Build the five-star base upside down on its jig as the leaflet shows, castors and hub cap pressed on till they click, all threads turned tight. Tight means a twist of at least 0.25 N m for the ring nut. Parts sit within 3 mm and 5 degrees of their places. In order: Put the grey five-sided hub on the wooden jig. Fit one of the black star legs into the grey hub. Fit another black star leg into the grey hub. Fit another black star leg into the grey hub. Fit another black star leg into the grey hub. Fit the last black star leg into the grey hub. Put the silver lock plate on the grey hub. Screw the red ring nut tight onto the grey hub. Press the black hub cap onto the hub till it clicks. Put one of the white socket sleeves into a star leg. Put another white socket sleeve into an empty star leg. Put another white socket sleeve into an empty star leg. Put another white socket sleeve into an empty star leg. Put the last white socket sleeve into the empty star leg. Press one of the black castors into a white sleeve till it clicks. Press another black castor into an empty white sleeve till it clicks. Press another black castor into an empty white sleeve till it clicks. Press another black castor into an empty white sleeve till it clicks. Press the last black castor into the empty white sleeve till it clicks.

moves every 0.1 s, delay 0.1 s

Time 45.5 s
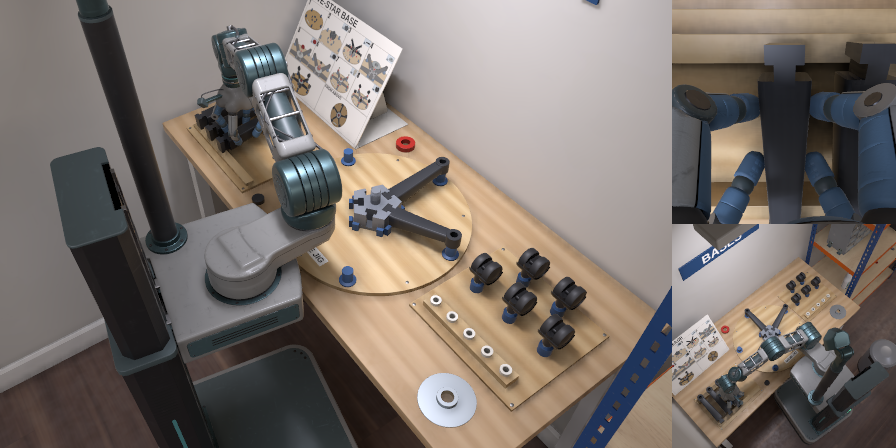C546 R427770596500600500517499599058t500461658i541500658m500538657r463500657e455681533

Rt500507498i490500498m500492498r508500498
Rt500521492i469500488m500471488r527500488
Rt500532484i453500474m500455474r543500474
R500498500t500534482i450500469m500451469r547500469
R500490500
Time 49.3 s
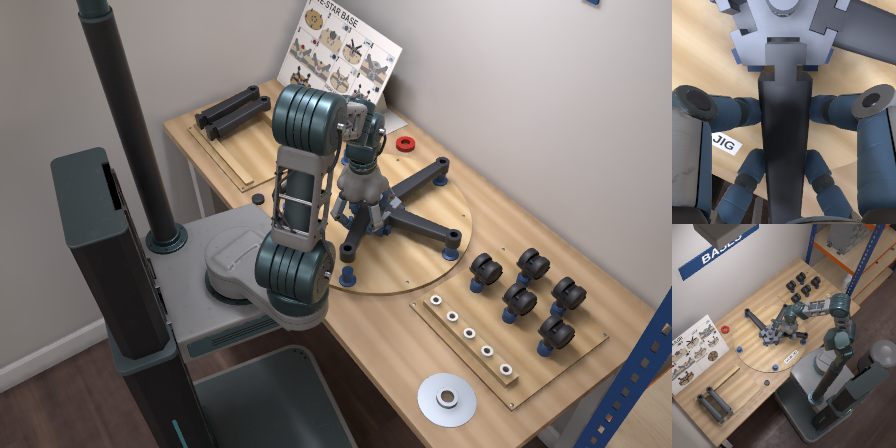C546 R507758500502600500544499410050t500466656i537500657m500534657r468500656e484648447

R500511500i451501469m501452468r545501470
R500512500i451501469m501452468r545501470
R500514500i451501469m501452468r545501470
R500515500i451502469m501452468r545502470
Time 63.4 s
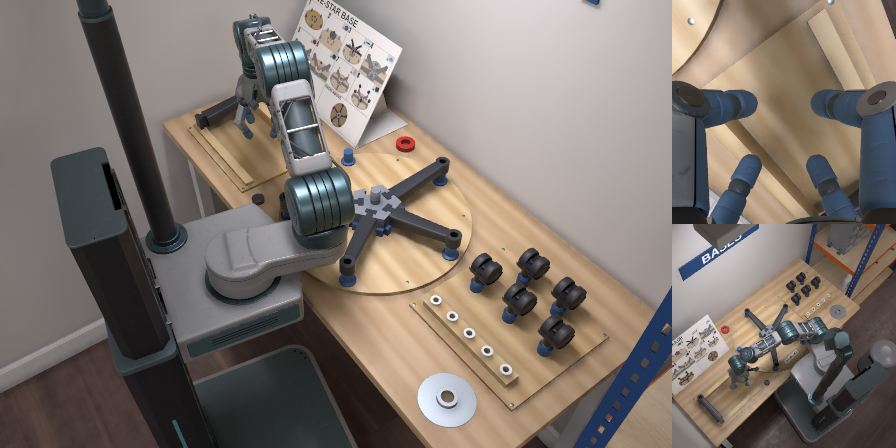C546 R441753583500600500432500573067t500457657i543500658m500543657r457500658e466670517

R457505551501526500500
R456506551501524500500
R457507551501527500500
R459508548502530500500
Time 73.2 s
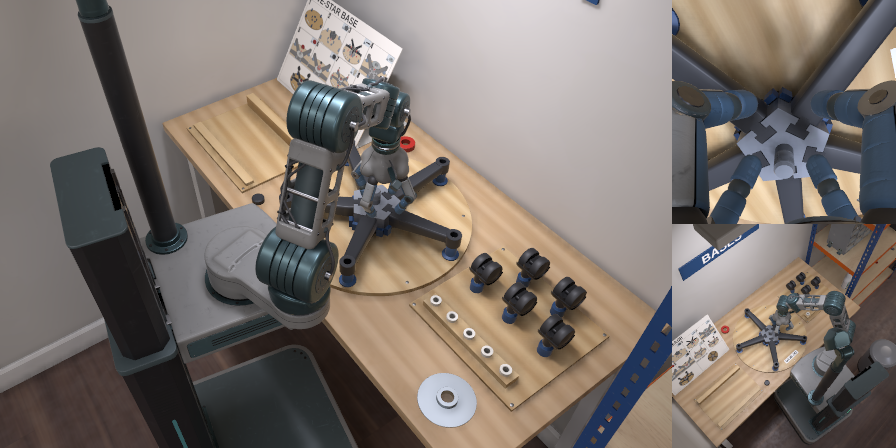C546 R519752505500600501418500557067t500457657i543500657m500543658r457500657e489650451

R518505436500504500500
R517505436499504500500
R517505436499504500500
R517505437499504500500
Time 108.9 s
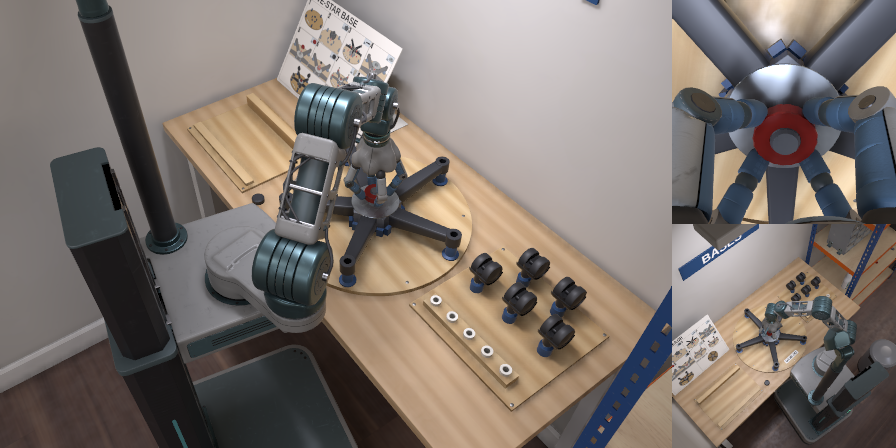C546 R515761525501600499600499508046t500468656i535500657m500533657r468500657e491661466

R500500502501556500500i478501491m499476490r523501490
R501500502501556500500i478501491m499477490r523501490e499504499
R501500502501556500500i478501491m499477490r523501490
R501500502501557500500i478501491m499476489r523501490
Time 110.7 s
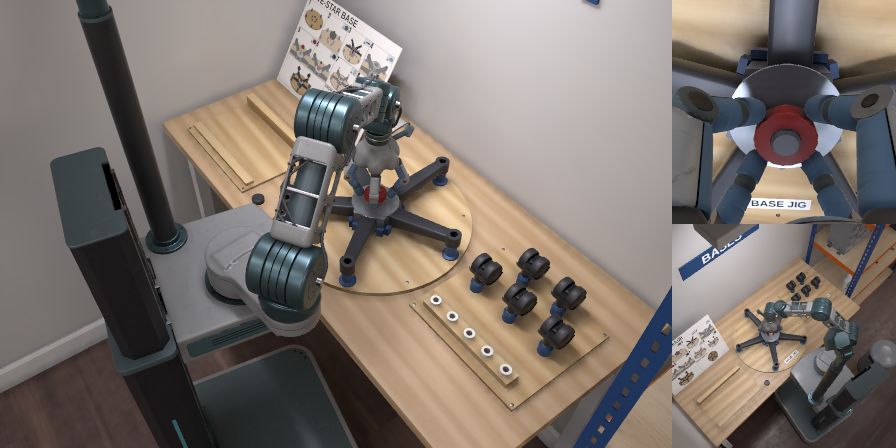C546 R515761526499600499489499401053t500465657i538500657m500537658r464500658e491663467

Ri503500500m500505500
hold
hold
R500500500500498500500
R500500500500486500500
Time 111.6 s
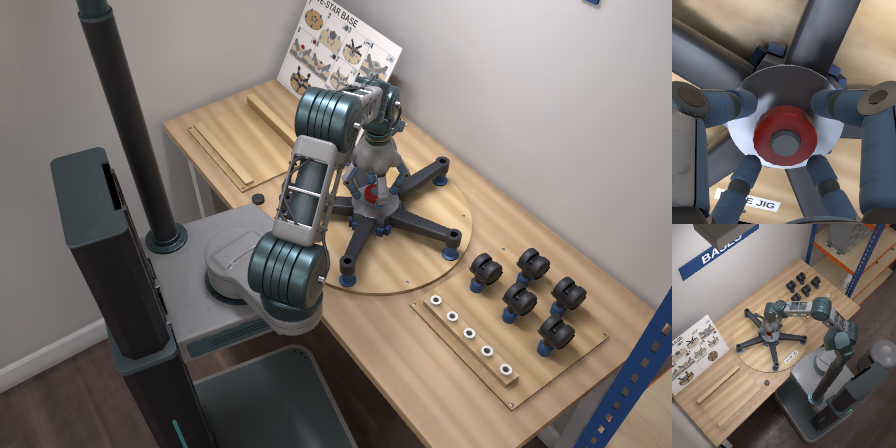C546 R515761526500600498526499403068t500457658i544500657m500544658r456500658e491662467

R499500499500444500500
R500500500499443500500
R501500500500443500500
R500500500500444500500e500499499
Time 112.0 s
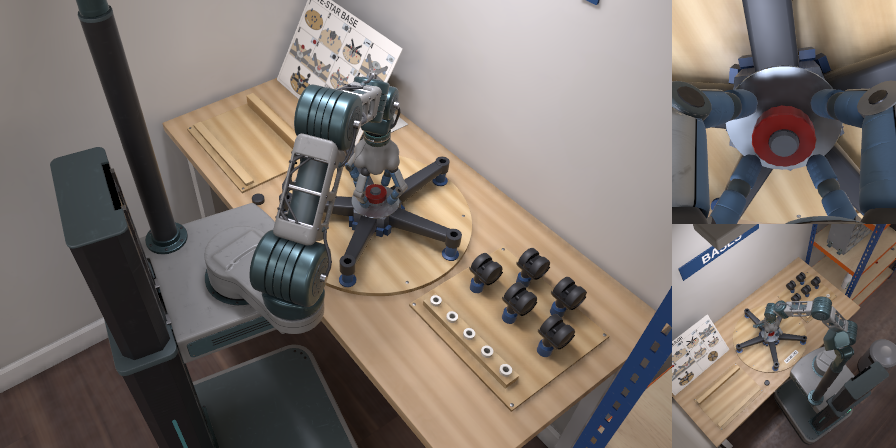C546 R515761525501600499588499452068t500457658i544500657m500544658r456500658e491661467

R500500500500444500500
R499500500500444500500
R500500500500444500500
R500500500500444499500
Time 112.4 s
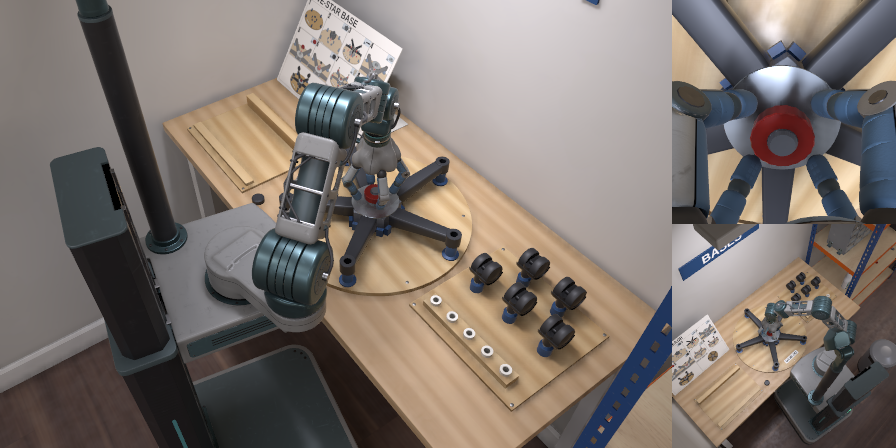C546 R515761525501600500595499532068t500457658i544500657m500544658r456500658e491660466

R500500500500443499500e500499500
R500499500500443500500
R500500500500444500500
R500500500500444499500
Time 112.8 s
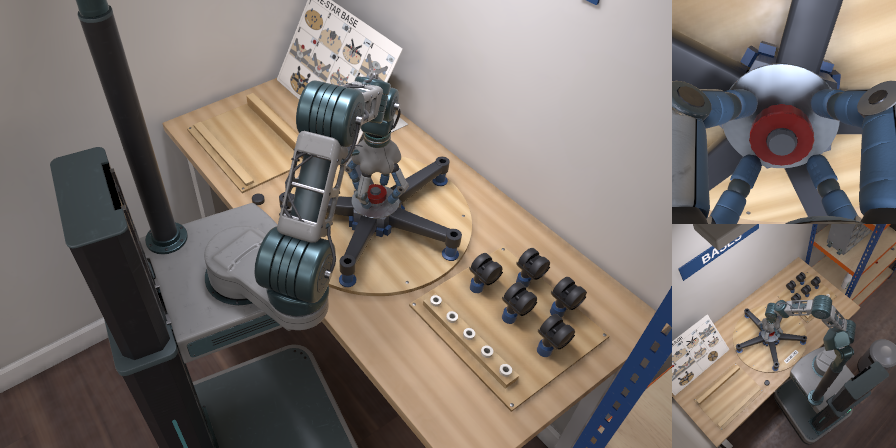C546 R515761525500600501540499591068t500457658i544500657m500544658r456500658e492659466

R500500500500444499500
R500499500500444500500e501502500
R500500500499444500500
R499500500500443499500
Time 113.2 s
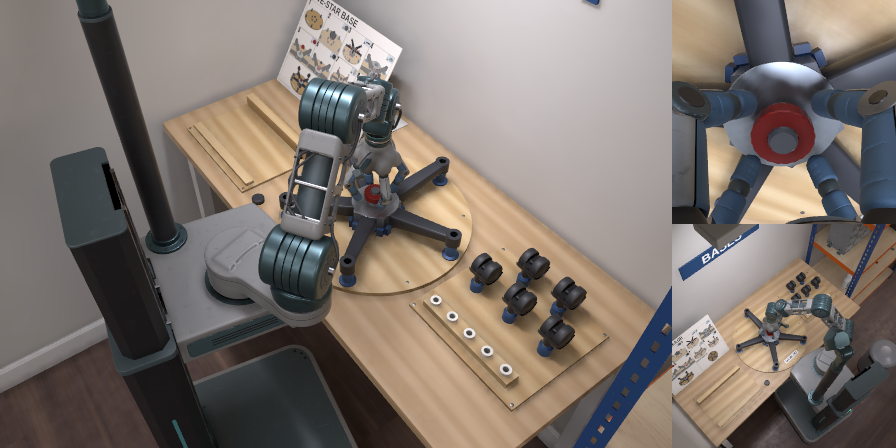C546 R515761526499600501461498592068t500457658i544500657m500544658r456500658e493658467

R500500500500443499500
R500500500500444500500
R500500500500444500500
R500500500500444499500e500500502
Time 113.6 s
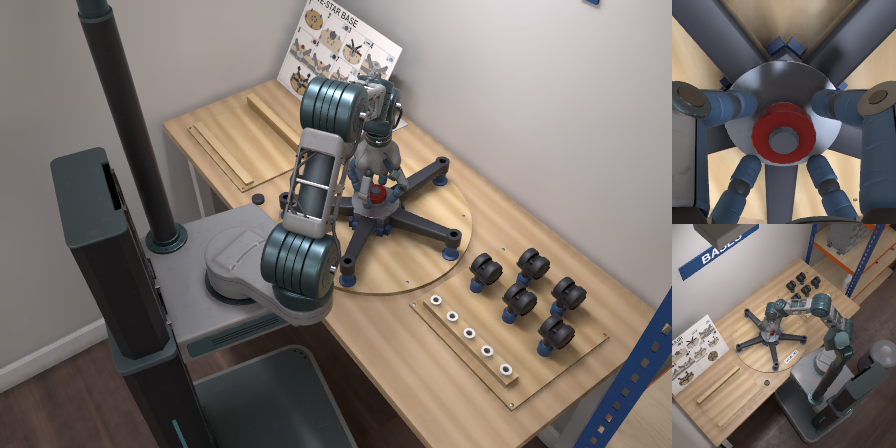C546 R515761525499600501406499534068t500457658i544500657m500544658r456500658e494658467

R500500500500446499500
R500500500500454500500
R500500500500465500500
R500500500500481500500
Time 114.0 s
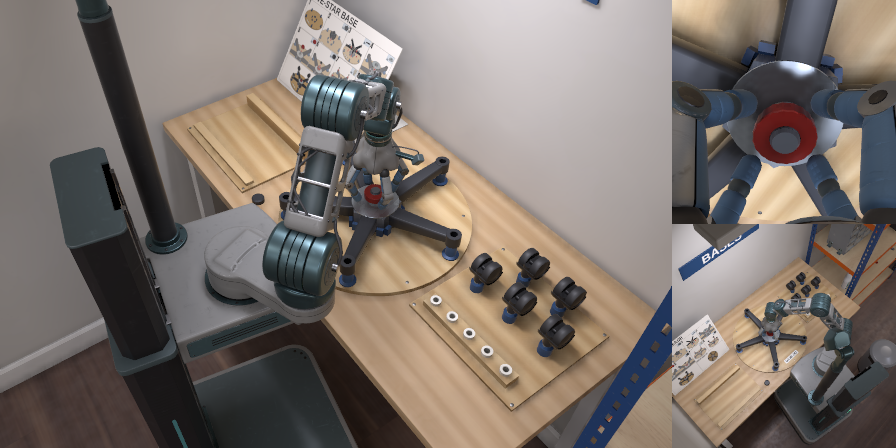C546 R515761525499600500409499459068t500457658i544500657m500544658r456500658e494657468

hold
R500500500500499500500
hold
hold
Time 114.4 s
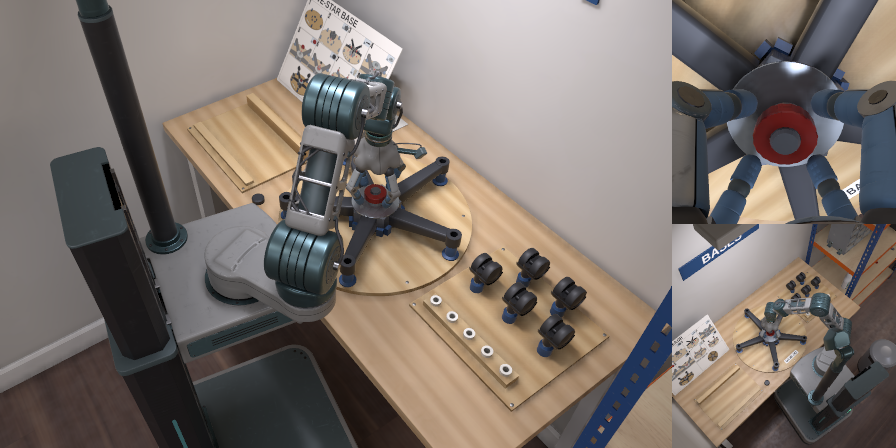C546 R515761525499600499417499444068t500457658i544500657m500544658r456500658e494657468

Rt500505500i495500500m500494500r505500500
hold
Rt500505500i495500500m500494500r505500500
Rt500505500i495500500m500494500r505500500
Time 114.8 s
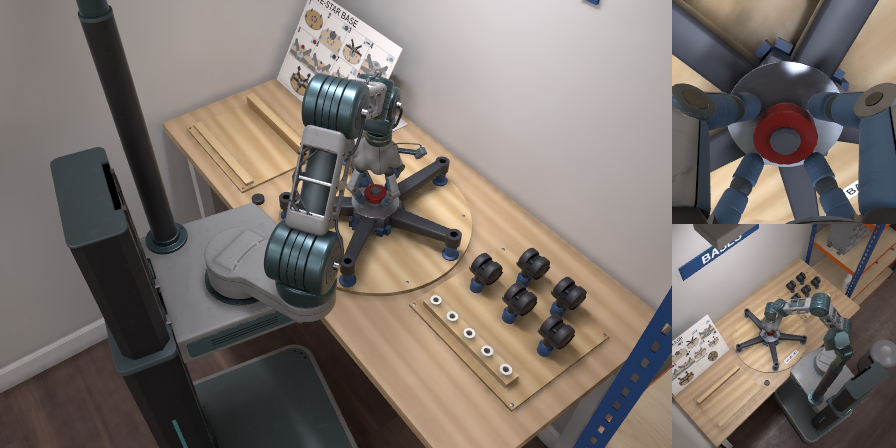C546 R515761525499600499417499444059t500461658i540500657m500539658r460500658e494657468

Rt500505500i495500500m500494500r505500500
Rt500505500i495500500m500494500r505500500
Rt500501500i495500500m500499500r505500500
Ri501500500r505500500
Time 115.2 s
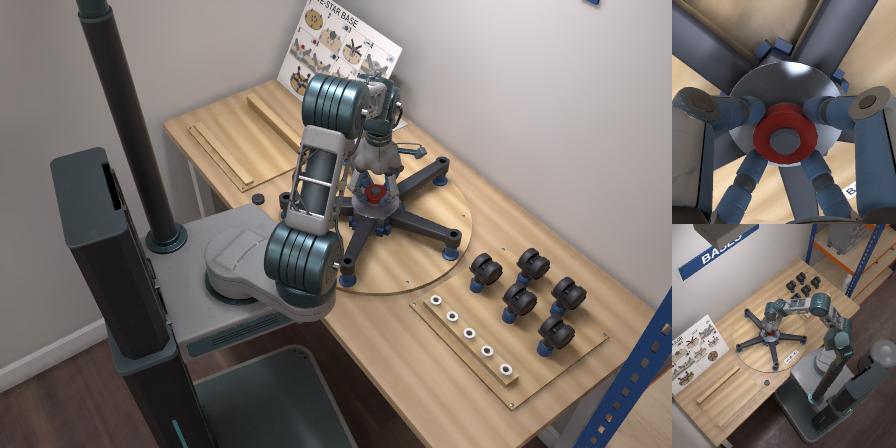C546 R515761525499600499417499444051t500465658i535500658m500535658r466500658e494657468

Ri501500500r505500500
Rt500505498i493500498m500491497r505500498
Rt500511496i483500494m500482494r513500495
Rt500516494i475500490m500475490r521500491
R500500500500502500500t500516494i475500490m500474489r522500490
R500499500500514500500
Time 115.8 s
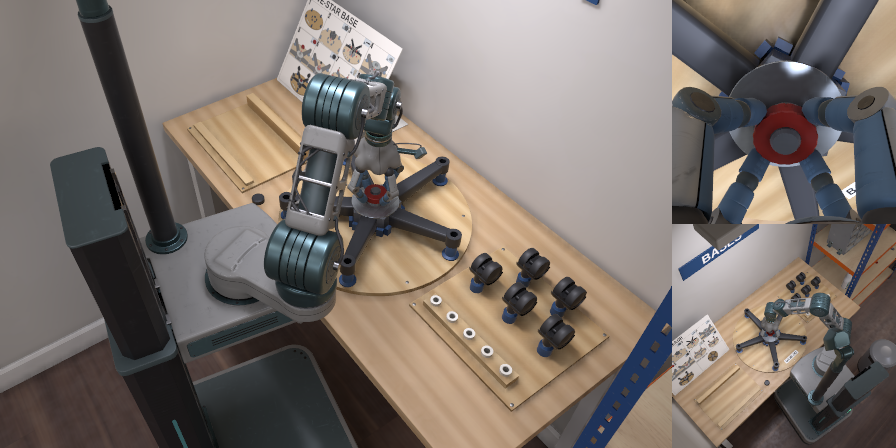C546 R515761525499600499417499444048t500467657i534500657m500534658r469500657e494657468

R500499500500528500500e499503499
R500499500500542500500
R500499500500551500500
R500500500500555500500
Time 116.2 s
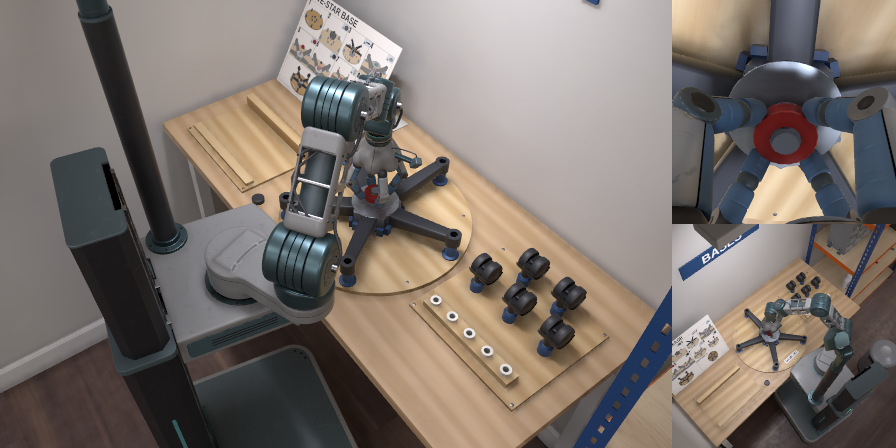C546 R515761526499600500401499487048t500467657i534500657m500533658r470500657e494658468

R500499500500556500500e497502496
R499499500500556500500
R499500500500557500500
R499500500500557500500
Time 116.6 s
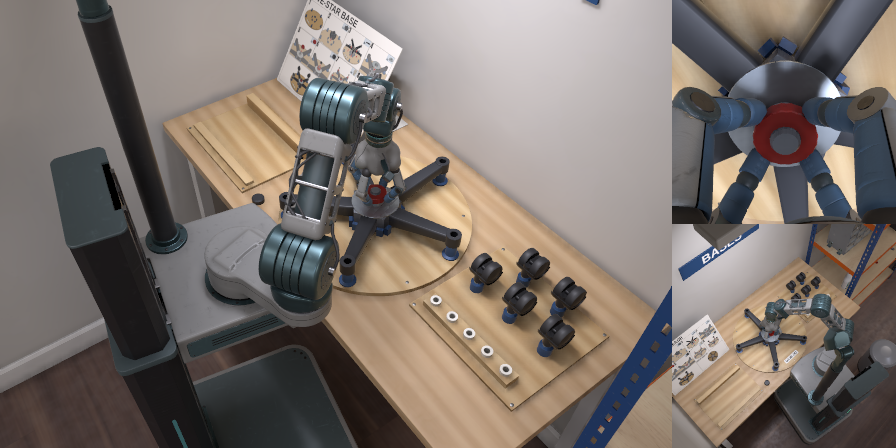C546 R516761525499600501423499564048t500467657i534500657m500533658r469500657e493659467

R499499500500556500500
R498499500500556501500m501475489e497504497
R498500501500556501500m501475489
R498499501500556500500m501475489
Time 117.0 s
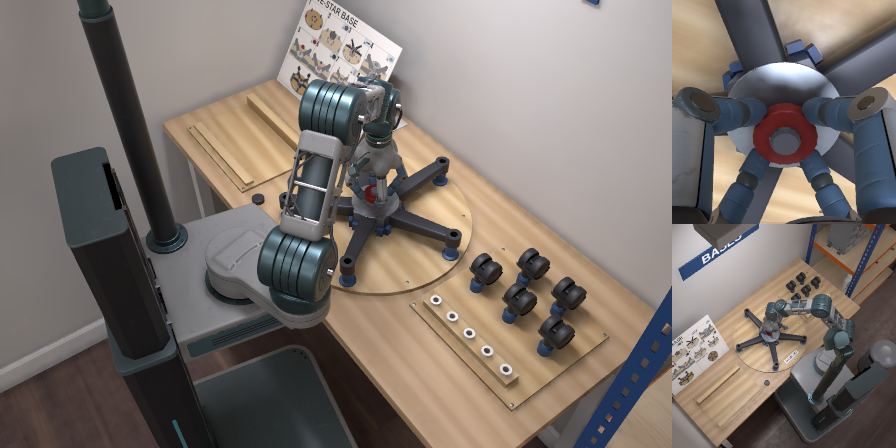C546 R516761525500600501495499600048t500467657i534500657m500533658r469500657e493659467

R498500501500556500500m501475489
R498500502501556500500m501475489
R499499502501556500500m501475489
R499499502500556501500m502475489e498504499
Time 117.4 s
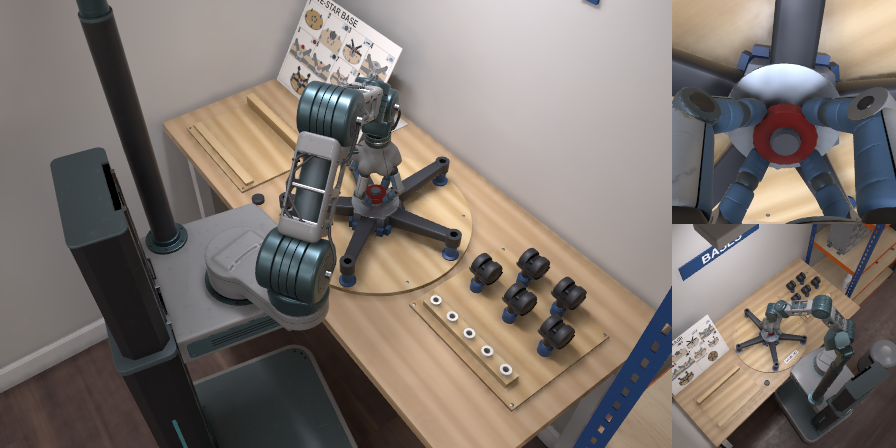C546 R516761525501600501569499572048t500467657i534500657m500533658r469500657e492659466

R499500503500556501500m502475489
R499500503501556500500m502475490
R499500503501556500500m502475490
R500499503501556500500i476500490m502475490
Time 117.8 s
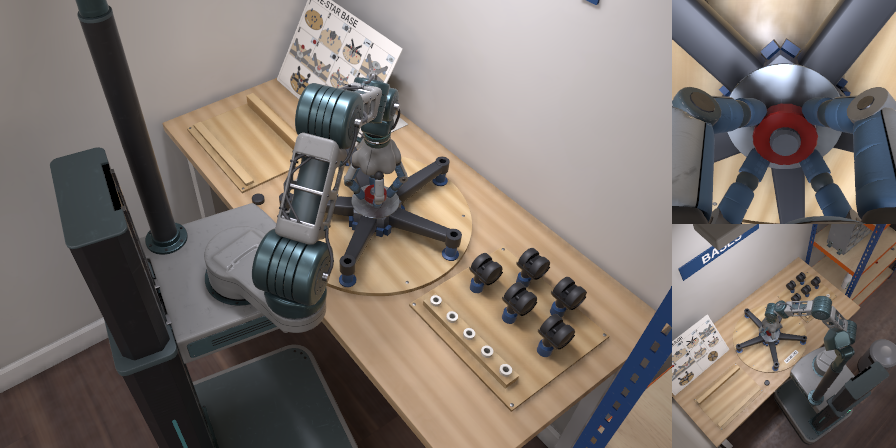C546 R515761525501600499600499498048t500467657i534500657m500533658r469500657e491661467

R500499503500557500500m502475489e498505500
R500500503500557500500m502475489
R501500503501556500500m502475490
R501500502501556500500m502475489
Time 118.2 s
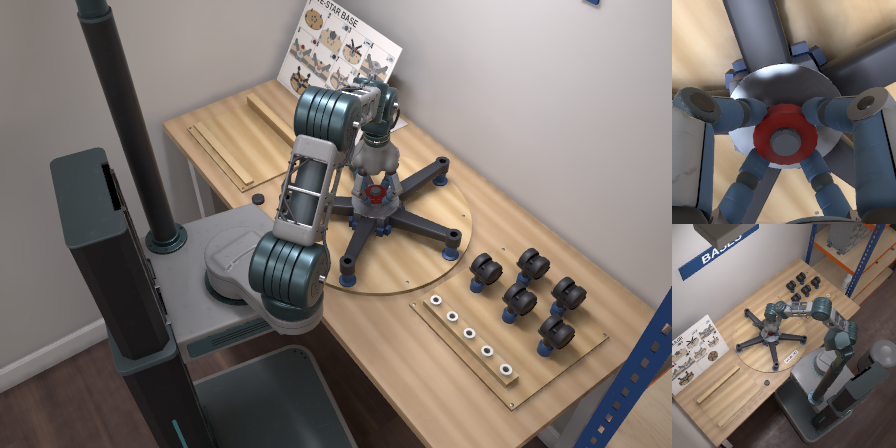C546 R515761525501600498567498425048t500467657i534500657m500533658r469500657e491662467

R501499502501555500500m502475489
R501499502501546500500m502475489e499504499
R501500502500535500500m502475489
R501500501500520500500m502475490
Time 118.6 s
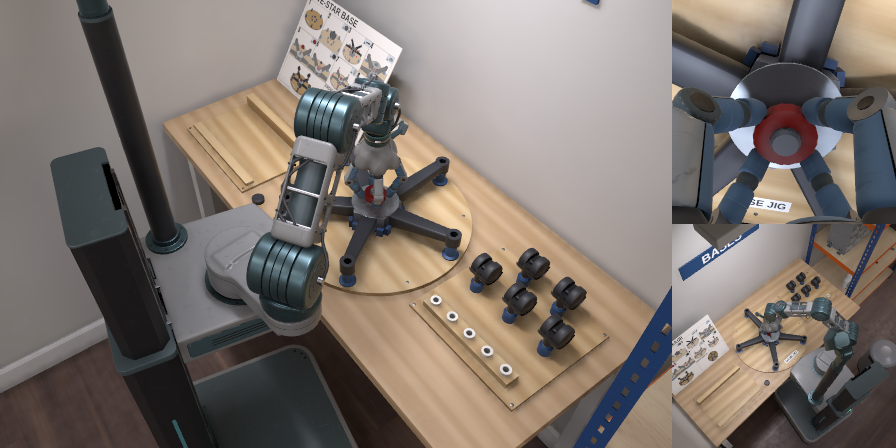C546 R515761525500600499501499400048t500467657i534500657m500533658r469500657e491663467

Rm502475489
R501499501m502475489
Rm502475489
Rt500511496i481500493m502481493r517500493
Rt500504499i494500498m501493498r506500498
Rt500499500i501500500m500501500r499500500
Rt500497500i503500500m500503500r497500500
Rt500495500i505500500m500504500r495500500
